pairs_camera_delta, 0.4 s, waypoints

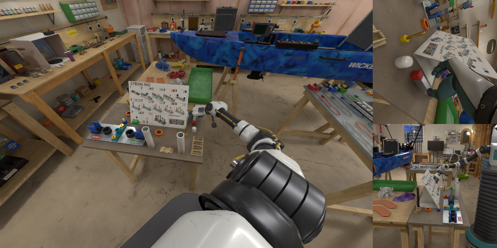R 67 -58 895, -9 15 98, -99 -10 -8, 38, tips 15 20 124, 23 73 125, 7 73 125, -10 40 66, -21 40 59. Base. Head -41 47. Camera 1546, 0 -68 -73

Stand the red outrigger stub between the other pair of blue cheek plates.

position x=-6 y=+28 z=+43 rotation rx=+0.9 ry=+0.8 rz=+2.2 grip=-1 thumb thumb_x=+0 thumb_y=+1 thumb_z=+0 index index_x=+0 index_y=+0 index_z=+0 middle middle_x=+0 middle_y=+0 middle_z=+0 ring ring_x=+0 ring_y=+0 ring_z=+0 little little_x=+0 little_y=+0 little_z=+0 | base forward=+0 left=+0 turn_left=+0.0 | head pan=+0.2 tilt=+0.0
